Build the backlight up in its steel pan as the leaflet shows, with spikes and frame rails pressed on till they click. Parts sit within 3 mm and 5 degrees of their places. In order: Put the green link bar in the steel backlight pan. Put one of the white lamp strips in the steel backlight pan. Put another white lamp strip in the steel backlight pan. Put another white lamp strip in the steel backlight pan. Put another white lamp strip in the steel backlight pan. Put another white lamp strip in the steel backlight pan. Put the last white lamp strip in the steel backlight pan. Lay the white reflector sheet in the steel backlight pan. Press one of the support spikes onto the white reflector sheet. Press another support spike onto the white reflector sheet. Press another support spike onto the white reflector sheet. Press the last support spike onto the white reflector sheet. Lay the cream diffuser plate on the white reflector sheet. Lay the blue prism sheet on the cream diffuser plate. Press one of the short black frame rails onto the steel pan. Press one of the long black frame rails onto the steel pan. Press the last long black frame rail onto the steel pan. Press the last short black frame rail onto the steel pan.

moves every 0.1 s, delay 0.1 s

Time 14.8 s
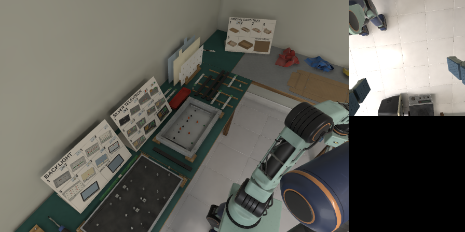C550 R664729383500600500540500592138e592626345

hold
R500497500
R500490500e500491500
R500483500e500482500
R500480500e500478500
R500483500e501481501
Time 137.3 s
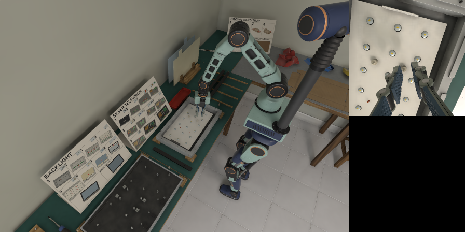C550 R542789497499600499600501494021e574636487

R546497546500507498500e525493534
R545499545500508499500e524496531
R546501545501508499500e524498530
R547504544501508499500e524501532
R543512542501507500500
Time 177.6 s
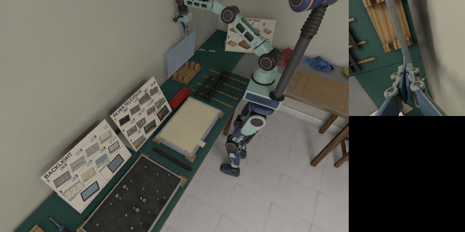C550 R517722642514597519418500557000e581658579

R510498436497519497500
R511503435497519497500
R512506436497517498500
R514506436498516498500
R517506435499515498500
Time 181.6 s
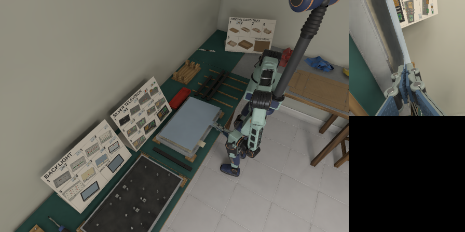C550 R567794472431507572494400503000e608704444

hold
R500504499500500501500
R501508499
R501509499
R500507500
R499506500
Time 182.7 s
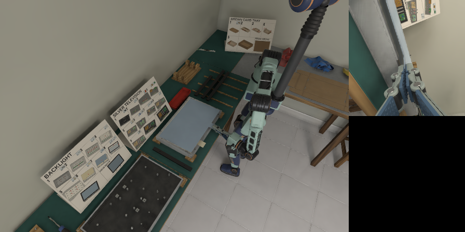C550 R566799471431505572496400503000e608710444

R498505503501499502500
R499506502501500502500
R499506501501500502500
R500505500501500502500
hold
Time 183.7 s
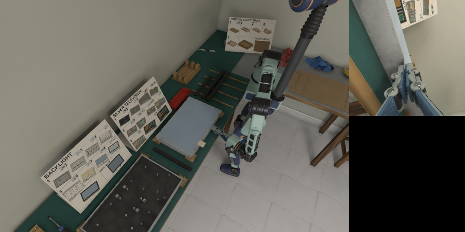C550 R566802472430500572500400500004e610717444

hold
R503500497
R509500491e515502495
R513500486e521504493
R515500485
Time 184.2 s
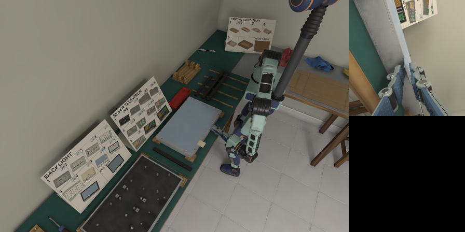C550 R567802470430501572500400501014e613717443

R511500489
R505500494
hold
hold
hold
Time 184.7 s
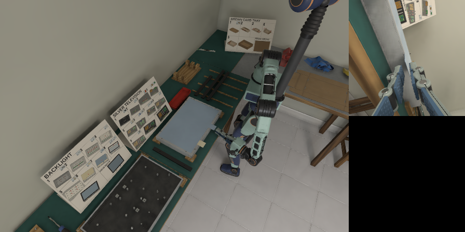C550 R572802465430500572500400500014e617718442

R500490503499503501500
R501480507496507502500
R503477519490515504500
R505479532485523507516
R506484537483528509500
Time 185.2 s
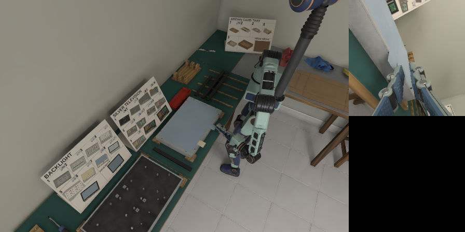C550 R573794471442506581505401510014e613709442

R506489538482529509500
R504491538482530510500
R502493539483530510500
R498494541484529510500
R494495544484529511500e460459542
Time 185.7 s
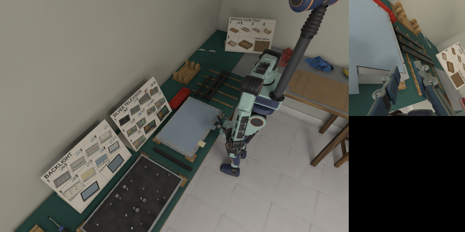C550 R575789492488529595534411532030e593688453

R490496546484529512500e462459548
R487497547484529513500e467460552
R486498547484529513500
R485498548485528514500
R484498548485527514500
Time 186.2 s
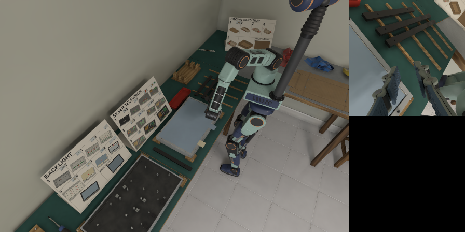C550 R568787517526558577569433527030e574666479

R485499547485527515500
R485499549485527516500
R485498549485526517500
R486498548486525517500
R487499548487525518500
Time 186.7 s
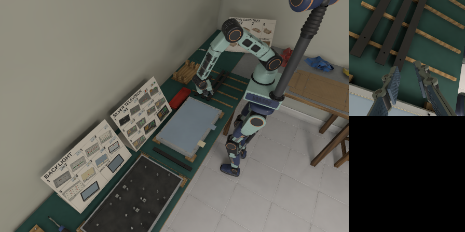C550 R559786543535585540592462500030e570648512

R487500548487525519500
R486501549488526520500
R487504547489525520500
R489507544490523520500
R492510534493517516500
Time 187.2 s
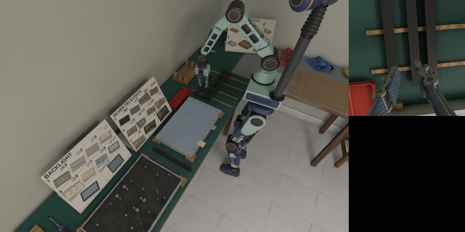C550 R552787569512599506591491460030e578639546

R495512522496511510500
R497509509498505505500
hold
hold
hold
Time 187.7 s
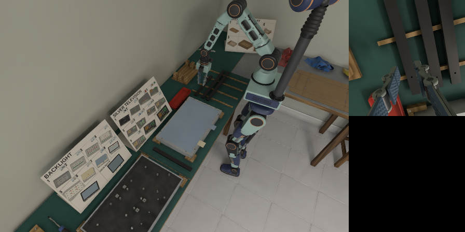C550 R549791577499600500585500447030e583641562

hold
hold
R501500499
hold
hold
hold
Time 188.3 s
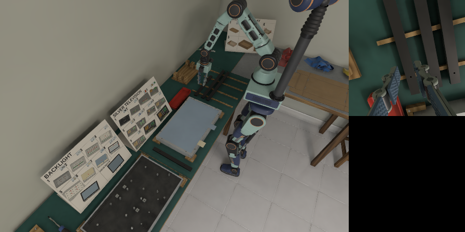C550 R550791577499600500585500447030e583641562

R505502508
R510505516
R513509520
R513513520e505510521
R509517516
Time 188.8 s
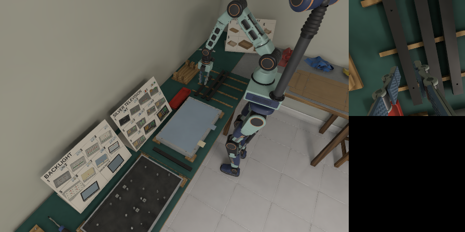C550 R554794583499600500585500447030e585642566

R506518510
R502517505
R501515501
R501511500
R500507500
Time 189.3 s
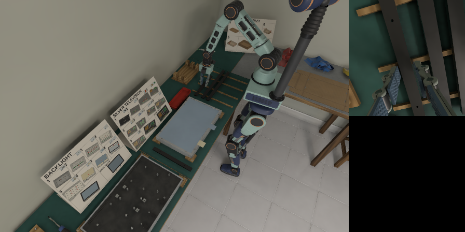C550 R556803587500600499585500447030e583649573

R500504500
hold
hold
R500500500500500500470
hold
hold
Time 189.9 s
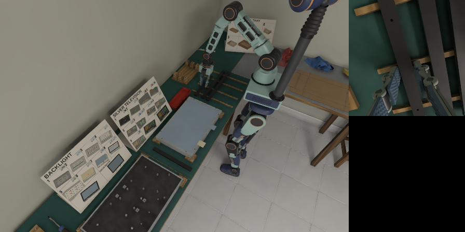C550 R556804587499600500585500447030e582651574

hold
hold
hold
hold
hold
R500485500
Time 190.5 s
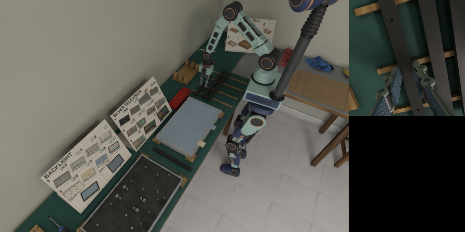C550 R556804587499600500585500447024e582651574

R500468499500499500500
R500455492500494500500
R500454483500487500500
R498467469500477501500
R498485457501468501500
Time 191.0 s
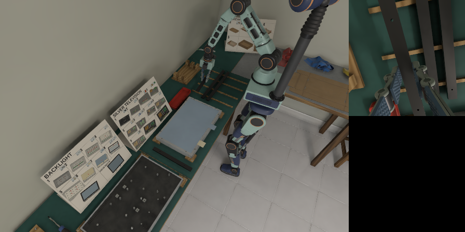C550 R556787584499600500590501456024e591637567

R497495451501463501500
R496498450501462500500
R497499450501463500500
R497499451501464500500e494496479
R497500451501464499500e494498481
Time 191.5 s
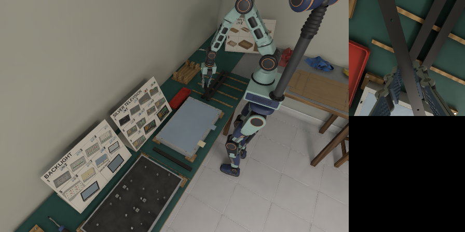C550 R555783558496600501598503521024e591631553

R497501451501463499500
R497503451499463498500
R497507454499466497500
R498515469499476498500
R499520484499487499500
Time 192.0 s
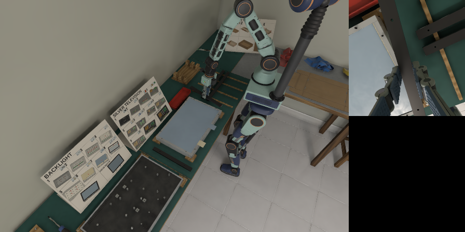C550 R554784532499600500562501578024e585632543

R500516495
R500508500499499500500
R500503500
hold
hold
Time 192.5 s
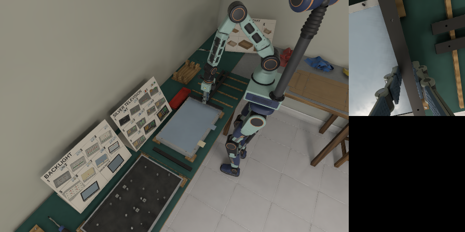C550 R554791528500600499553501585024e579637541

hold
R500503501
R500507501
R499507501
R499505500
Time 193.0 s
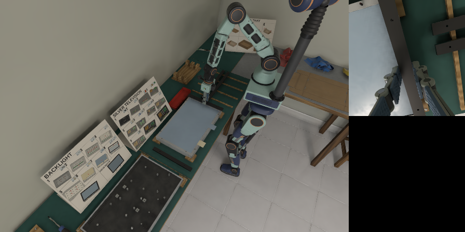C550 R554793528500600499553501585024e578638541

R500505500
R501506500
hold
R500501500
hold
hold
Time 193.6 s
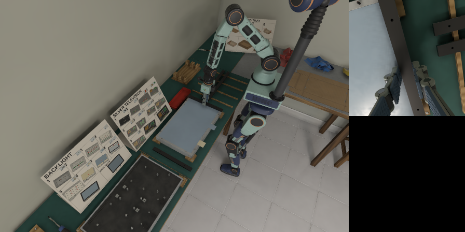C550 R553795528500600499553501585024e576640539

R500504500
R500507500
R500510500
R500511500499500500500
R500512500
hold
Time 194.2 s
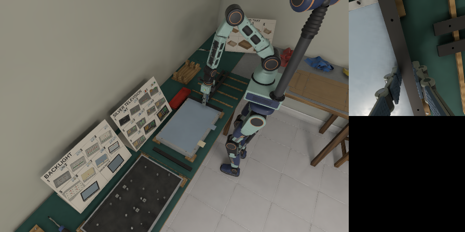C550 R553795528499600498553502585024e575641539

R500513500
R500512500
R500510500
R500507500
R500504500500500500500
R500502500
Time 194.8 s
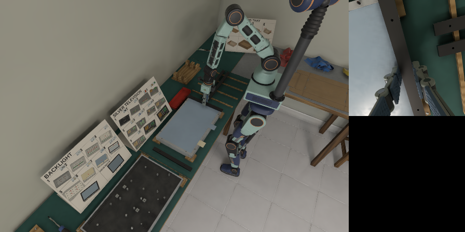C550 R553795528499600498553502585023e576641540

R500500500
R500498500
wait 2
R500499500
R500501500
hold
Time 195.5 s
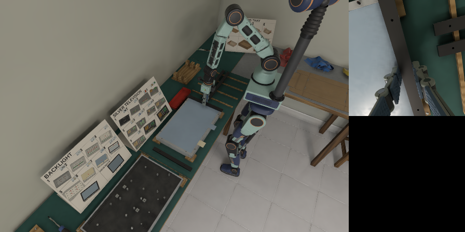C550 R553795528499600498553502585023e576640539

hold
R500501500500500500510
R500500500500500500508
hold
hold
hold
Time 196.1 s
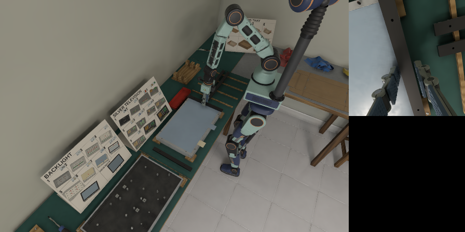C550 R553795528499600498553502585032e576640539

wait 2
R500489501
R501478502500502500500
R502477510500512500500
R504483520500523500500
R505491526500530499500
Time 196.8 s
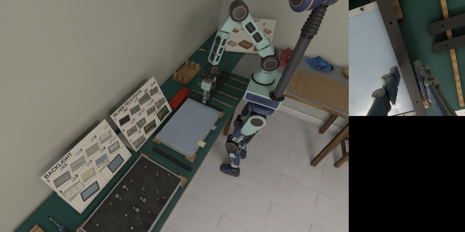C550 R554788530499600499559502581032e582635542

R505497528500533499500
R505501529500534499500e504500513
R505502529500533500500e503501514
R506502529500533500500
R506502528500533499500
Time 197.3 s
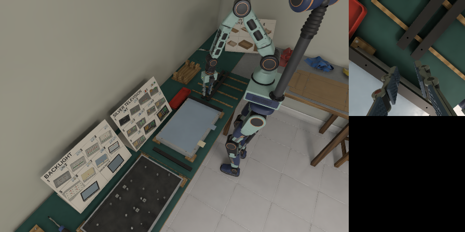C550 R556786545500600499595501532032e586633549

R505503529501534499500
R505503529501533500500
R506504528501532500500
R506506527500531500500
R504509520500523500500
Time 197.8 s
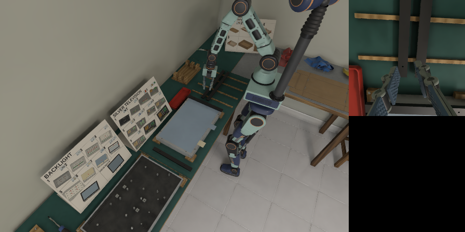C550 R559788561500600499595500470032e587634555

R503510512501515500500
R501506505501507500500
hold
hold
R507501510
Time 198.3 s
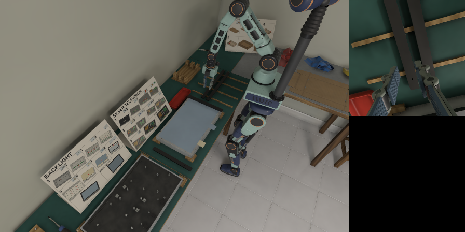C550 R560791567500600499585500447032e585637558

R514501521
R519502530
R522503534
R522505534
R521507533
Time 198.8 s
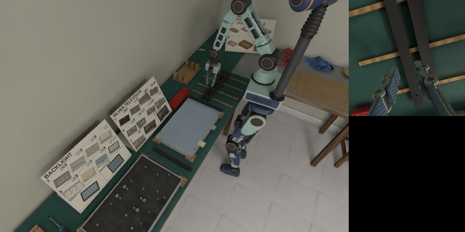C550 R568792578500600499585500447032e590638567

R518509528
R514511522
R509513514
R505514508
R502514504
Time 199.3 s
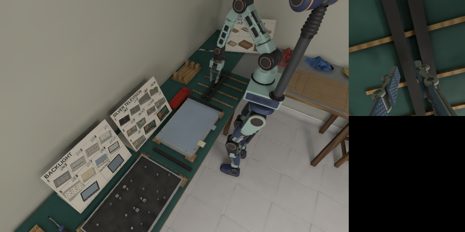C550 R576797592500600499585500447032e595642578

R501514501
R500511500
R500507500
R500503500
R500502500
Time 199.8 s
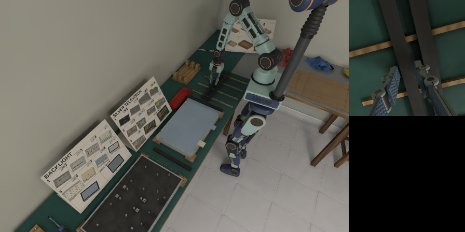C550 R577804593500600500585500447032e592648581

hold
hold
R500500500500500501469
hold
hold
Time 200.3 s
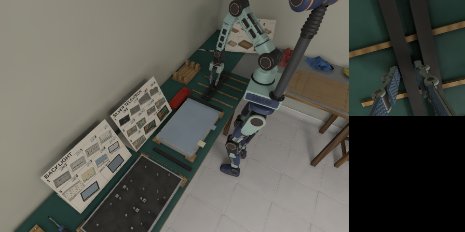C550 R577804593499600500585500447032e592648582

hold
hold
hold
hold
hold
R500484499
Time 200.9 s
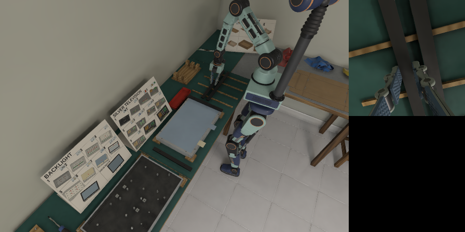C550 R577804593499600500585501447024e592648582

R498468498e518474487
R488460492500501499500e515470477
R474460485e506473469
R457473476500501498500e489486468
R445487468500502498500
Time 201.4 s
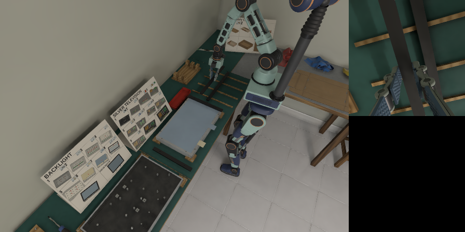C550 R571789590500600500585500447024e597636572

R441497465500502499500
R443499466499502501500
R453498471499502501500
R465499478
R481500488
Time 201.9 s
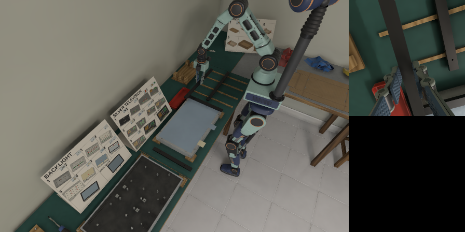C550 R543785572502600500582498443024e583639558

R494500496
R500499501
hold
hold
hold
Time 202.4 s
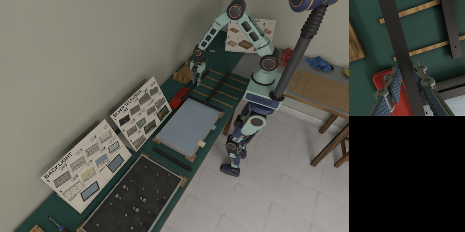C550 R538785569501600499582499443024e581640556

B500501501
B499506503
B497513506
B494520508
B493526511
B492530512
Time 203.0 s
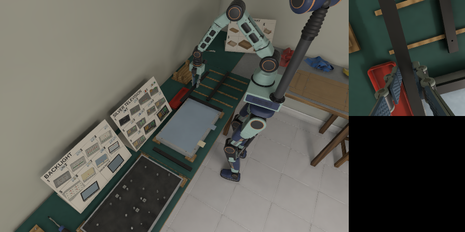C550 R536785563501600499583498445024e580640550

B491533514
B491534514
B491533514
B492530513
B493526511
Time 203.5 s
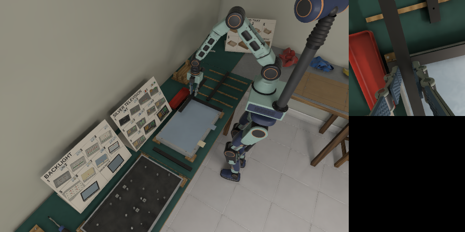C550 R531785539501600500586499449024e575640528

B495521509
B496515506
B498508503
hold
hold
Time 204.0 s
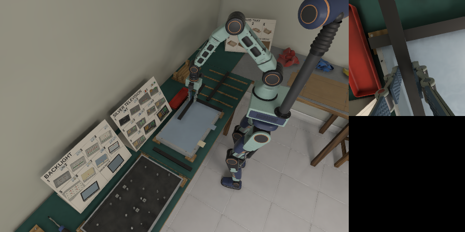C550 R529785525501600500587499452024e573640516

hold
hold
hold
R488500491
R475500481500501500500
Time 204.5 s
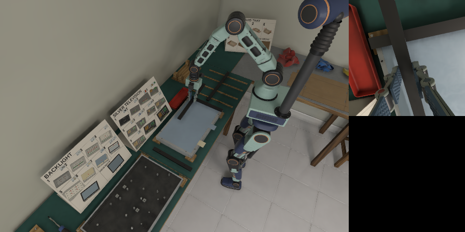C550 R529785525501600499587499451024e573640516

R461500469500502500500
R453501462500502501500
R449503459500502502500
R452506461
R465510471500501502500
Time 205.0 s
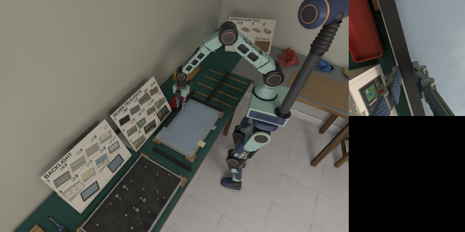C550 R506786506501600499586499448024e564648505

R478513483
R490511493
R497506498
R500503500
hold
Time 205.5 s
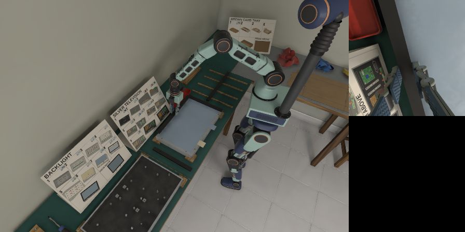C550 R497791499499600499585500448024e558656499

hold
hold
R500503501
R500506501501501500500
R500507501
R500506500
